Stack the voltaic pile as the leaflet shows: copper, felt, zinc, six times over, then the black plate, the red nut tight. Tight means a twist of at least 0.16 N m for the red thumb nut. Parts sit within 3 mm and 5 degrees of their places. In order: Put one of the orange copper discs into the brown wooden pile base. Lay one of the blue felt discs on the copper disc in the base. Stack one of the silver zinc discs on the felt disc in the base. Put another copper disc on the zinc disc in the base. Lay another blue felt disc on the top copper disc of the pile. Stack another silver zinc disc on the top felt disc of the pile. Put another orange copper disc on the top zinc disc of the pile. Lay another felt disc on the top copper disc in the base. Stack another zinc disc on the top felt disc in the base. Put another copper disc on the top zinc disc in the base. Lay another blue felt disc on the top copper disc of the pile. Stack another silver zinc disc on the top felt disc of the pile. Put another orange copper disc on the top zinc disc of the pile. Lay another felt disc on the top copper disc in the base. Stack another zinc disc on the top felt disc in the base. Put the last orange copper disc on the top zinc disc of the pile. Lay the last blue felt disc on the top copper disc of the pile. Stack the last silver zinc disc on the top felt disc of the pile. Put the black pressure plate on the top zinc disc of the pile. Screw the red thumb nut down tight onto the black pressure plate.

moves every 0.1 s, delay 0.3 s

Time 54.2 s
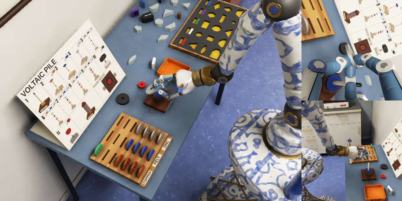C555 R500754440410543508488459590001t500492645i509506646m494501644e580649430

R503509517502495511500
R500507509501498505500
hold
R500501501
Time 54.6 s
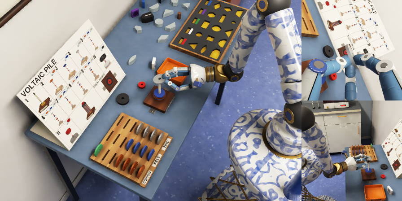C555 R507754450401512497492451587001t500492645i509506646m494501644e584667452

hold
R499500500501500500500
R500500499503500500500
R501501499506500500500
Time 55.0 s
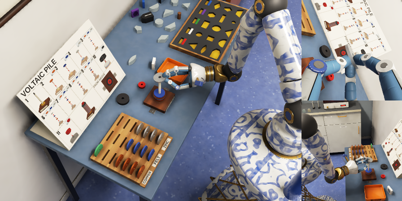C555 R507756453400507495492450586001t500492645i509506646m494501644e584671456

R500504500
R500507500
R500511500
R500514500
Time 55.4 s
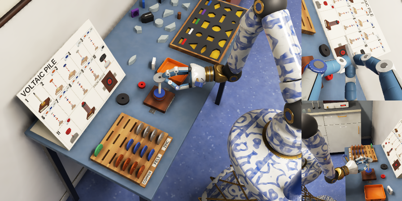C555 R508756453400507496492446584001t500492645i509506646m494501644e584671455

R500517500
R501519500
R500523501
R500527500
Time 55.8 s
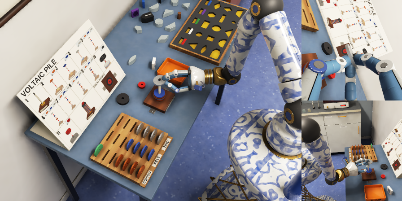C555 R507761453400507496493445583001t500492645i509506646m494501644e583676458

R500523500
R500516500
R500508500
hold
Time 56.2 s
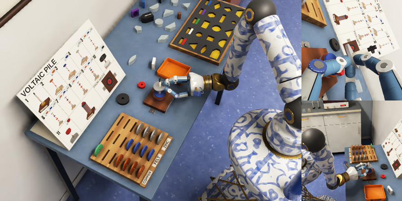C555 R508771453400507496493445583001t500492645i509506646m494501644e581686462

R500500500
hold
Rt500509495i486490491m511496493
Rt500503498i495496497m504499498
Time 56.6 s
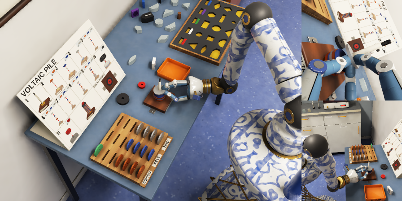C555 R508775453400507496493445583001t500492645i509506646m494501644e580691464

R501500500t500499500i501500500m499500500
Rt500499500i501501500m499501500
R502499500t500498500i501501500m499501500
R507499500t500498500i501501500m498501500
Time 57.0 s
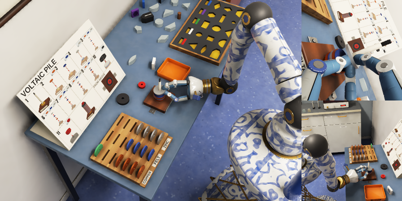C555 R508775453400507496493445583002t500491645i510506647m493501644e580690464

R510497500i501501499
R509487496498501495500m499501500e501476491
R504478490496502489500
R490476481494502484500t500499500i501500500m498503501
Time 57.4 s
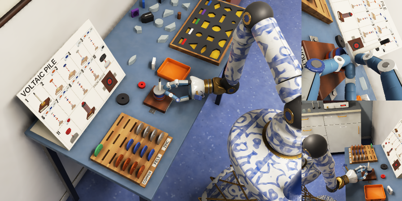C555 R510775453400507496493445583007t500488645i512508647m491502644e581690464

R475480474493503481500t500498501m497504502
R464487469493504478500t500497501
R459493466493504476500m498503501
R458496464493504475500
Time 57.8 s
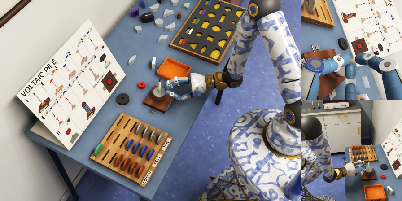C555 R508767447403525498486453587010t500488645i512508646m490504645e580674456

R458498463493505474500
R462498461494506474500
R466498457495507474500
R471498453496507475500
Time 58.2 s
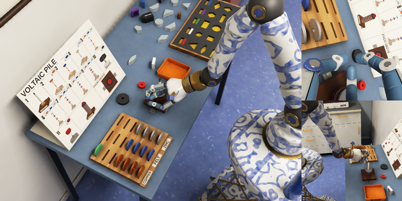C555 R491766432418558499477469592014t500485646i513508646m487507646e572655433

R475498449496507475500
R479499446496508475500e472507448
R481500446497509475500e470516457
R481504450498509476500
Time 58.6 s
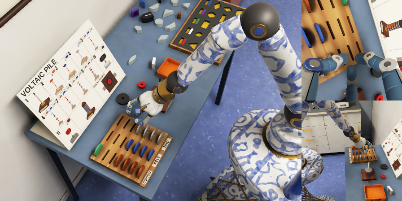C555 R477766412445584500478486596014t500485646i513508646m487507646e563650412

R482509455499508478500
R484517464498508480500
R487522474498507483500
R493521487499504490500
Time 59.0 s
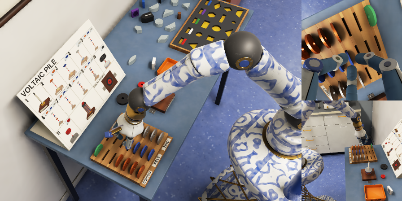C555 R469768386483599501489497599014t500485646i513508646m487507646e546660390

R498517496
R500508500
R500503501500500500500
hold
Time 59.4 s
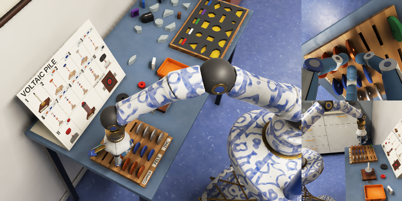C555 R466776378500600500496500600014t500485646i513508646m487507646e537673386

hold
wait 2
R500504500t500505500i496497500m503498500
R501507499
R501505499t500505500m503498500
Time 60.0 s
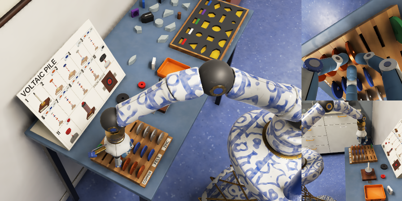C555 R466778379500600500496500600014t500485646i513508646m487507646e536674386

R500502500t500499500i500500499m504498500
Ri500500499m504498500
Rm504498500
Rm505498500
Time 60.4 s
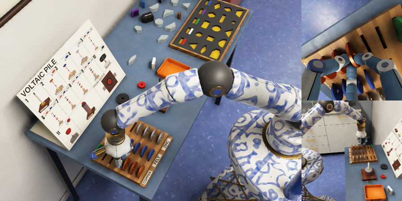C555 R466779378500600500496500600008t500489647i511506647m489506646e536675386

Rt500506498i493496497m506497496
Rt500511495i486492492m513493491
R500499500t500515492i481489488m518491487
R500494500m516492488
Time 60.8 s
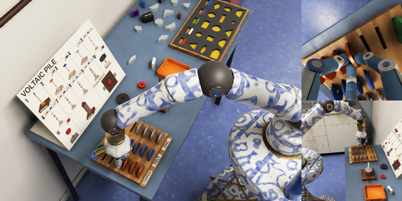C555 R466780378500600500496500600008t500487647i512507647m492504647e536675386

R501488500500500501500i481490488m516492488
R501479502500499504500
R502470505501497508500m516492489
R504465515503496513500
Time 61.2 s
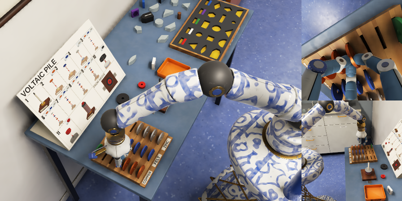C555 R466779378500600500496500600001t500492645i510505646m494502645e536675386

R506465526504494518500
R508471540504493521500
R510478552504493523500
R512487558504493524500
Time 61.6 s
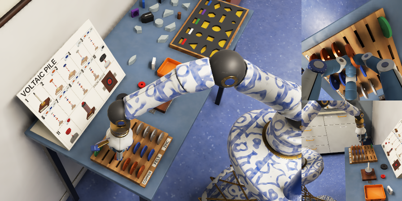C555 R466767382487599502492497600001t500492645i510505646m494501645e544663387

R515494558505493524500
R520497554505493524500
R526497549505494524500e527496547
R532497544505494524500e524500542
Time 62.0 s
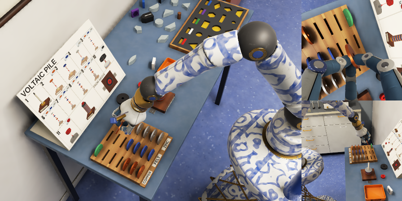C555 R469757403454589504484487598001t500492645i510506646m494501645e560649397

R538498537505493524500
R544499531505493525500
R547499529505494525500
R545500528505494524500
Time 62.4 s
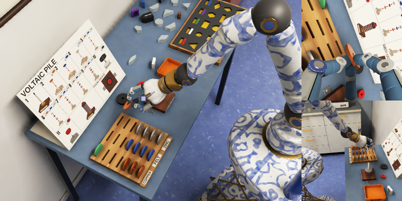C555 R479755425425566505482473595001t500492645i510506646m494501645e571646416

R541501528505494522500
R531503530505495521500
R521506530504495519500
R509509525503496513500
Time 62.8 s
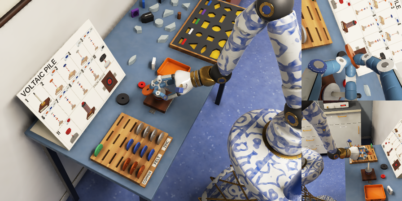C555 R498754439406535501486459590001t500492645i510506646m494501645e578653435

R500509517502498507500e497523516
R497505508
R498502503
R500500501
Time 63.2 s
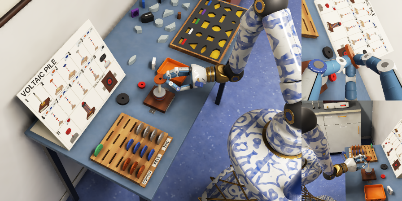C555 R508755451401510496491451587001t500492645i510506646m494501645e583668453

hold
hold
R501500500
R501501500
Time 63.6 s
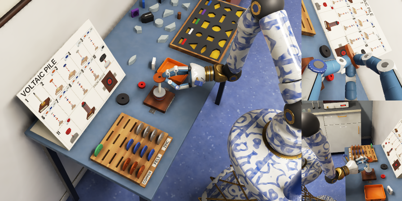C555 R507756453400507495492450586001t500492645i510506646m494501645e582671454

R501504500
R500507500
R500511500
R500513500
R500515500
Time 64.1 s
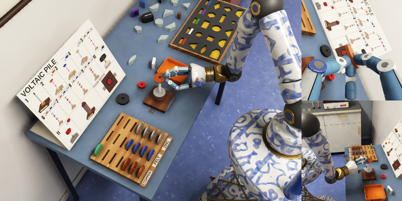C555 R508757453400507495492450586001t500492645i510506646m494501645e581671454

R500517500
R500522500
R500526500
R500522500
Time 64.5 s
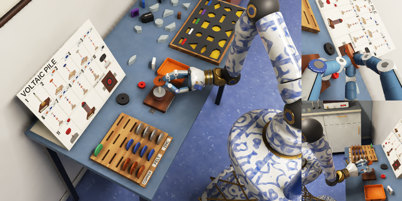C555 R507762453400507495492450586001t500492645i510506646m494501645e580677457

R500514500
R501507499
hold
R500500500
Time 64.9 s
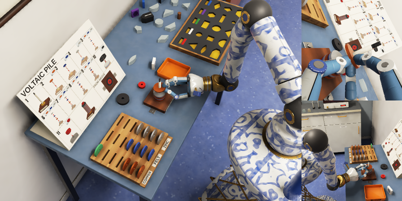C555 R507772453400507495492450586001t500492645i510506646m494501645e578687462

hold
Rt500509495i486492492m513494492
R501499500t500503499i495497498m504498498
Rt500499500i501500500m499500500
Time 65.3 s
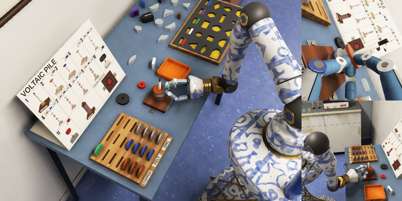C555 R508774453400507495492450586001t500492645i510506646m494501645e578689462

R502499500t500499500i501501500m499501500
R503499500t500498499i501501499m499501499
R507499501t500498499i501501499m498501499
R510497500500500499500i501501499
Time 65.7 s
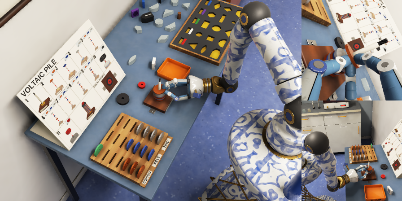C555 R508774453400507495492450586003t500491646i511506647m493501645e578689462

R508488494498502493500m499501500
R501479487497504486500i499500500m499501500
R488479478496506480500t500499501i500500501m497503501
R475485471494507476500t500498502m496504502
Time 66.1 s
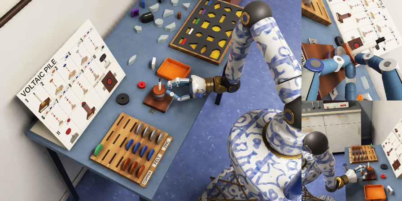C555 R511773453401510496492451587008t500488645i513507646m491502645e580684461

R468491468494507475500
R467495468494507474500t500498501
R468497467494507474500m499501500
R469497466494508474500
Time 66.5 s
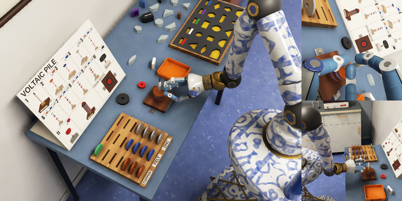C555 R504766443408540503486461591012t500486646i513508646m488506646e574659440

R471498464495508474500m500501500
R473498462494508473500
R475499460494508473500i501500500
R477499458494507474500e471507450
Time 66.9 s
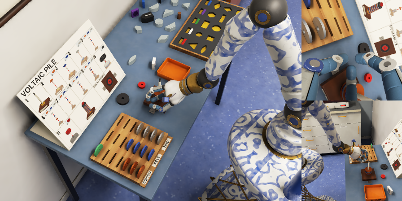C555 R492766430427568507484473595014t500485647i513508647m487507646e571649422

R477502458494507474500
R479508463495508474500
R481516468495507476500
R484523475496506478500
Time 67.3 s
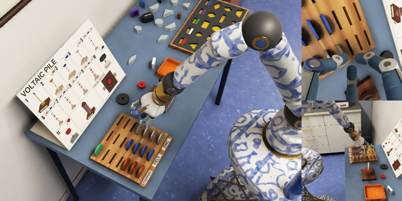C555 R482767411459591505486488598014t500485647i513508647m487508646e561648400

R491522487497504486500
R498517496
R501509500
R501503501500500500500
